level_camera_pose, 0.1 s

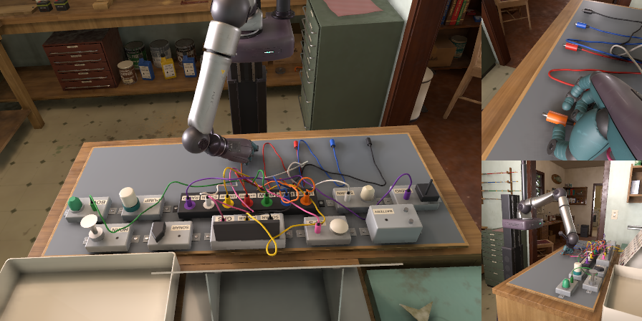R -47 789 884, 2 85 53, 100 -2 -1, 11, tips 17 28 106, 17 66 108, 6 43 74, -10 40 66, -21 39 60. Base. Camera 1708, -4 68 73, 100 6 0
R488697471502585553600498499011t500500500i500500500m500500500r500500500l500500500 B500500500

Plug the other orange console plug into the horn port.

R488700471502585553600498499011
